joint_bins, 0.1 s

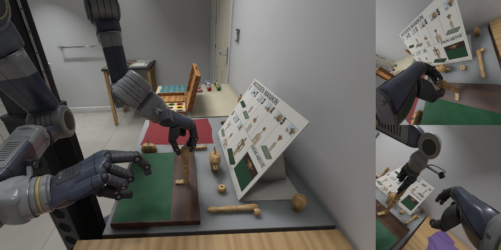R joints 84 -15 -18 101 82 -101 -94, 365 -245 207, 62 44 -64, 52 38 76, 50, tips 15 15 125, 24 79 126, 6 79 125, -10 40 66, -21 39 60. L joints -49 28 -6 77 -38 -109 88, 415 -39 154, 1 4 -100, -70 -71 -4, 18, tips 15 -30 124, 24 -66 126, 6 -60 125, -10 -43 56, -22 -42 51. Torso joints 717. Base. Camera 541 -524 491, -20 87 -46, 98 21 -3

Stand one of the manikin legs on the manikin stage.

128 128 128 128 128 128 128 132 128 128 128 128 128 128 128 128 128 128 128 128 128 128 128 128 128 128 128 128 128 128 63 128 129 128 128 127 128 128 127 128 128 128 128 128 128 128 128 128 128 128
